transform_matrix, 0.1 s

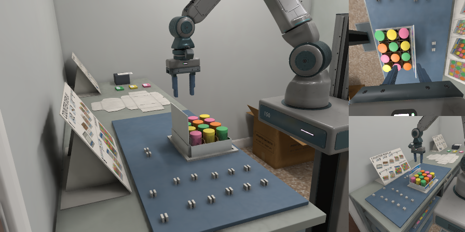R 471 -149 216, 1 0 -100, 100 -3 1, 50. Camera 827 777 467, -30 -90 -32, -94 34 -5
matrix: 0.027 1.000 0.006 0.471 1.000 -0.027 0.003 -0.149 0.003 0.006 -1.000 0.216; gripper: 0.050

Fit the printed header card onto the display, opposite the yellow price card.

matrix: 0.026 1.000 -0.001 0.426 1.000 -0.026 -0.002 -0.147 -0.002 0.000 -1.000 0.238
